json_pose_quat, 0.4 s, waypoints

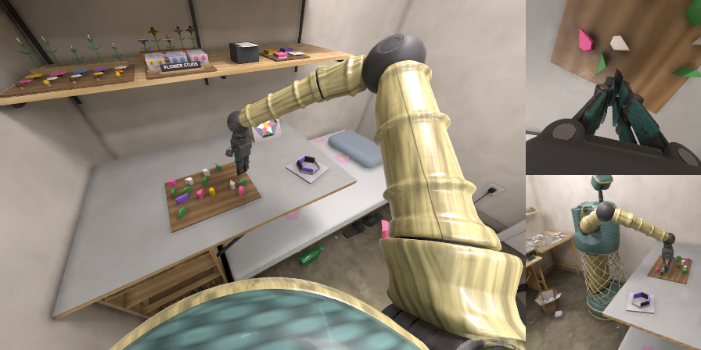R 771 -32 96, 1 1 -100, 88 48 1, 9. Base. Head -10 44. Camera 130 -15 654, 71 -13 -70, -18 -98 0
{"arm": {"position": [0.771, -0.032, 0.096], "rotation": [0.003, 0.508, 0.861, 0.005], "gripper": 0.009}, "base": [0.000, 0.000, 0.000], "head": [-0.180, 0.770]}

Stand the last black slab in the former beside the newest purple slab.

{"arm": {"position": [0.768, -0.186, 0.100], "rotation": [0.004, 0.498, 0.867, 0.002], "gripper": 0.007}}
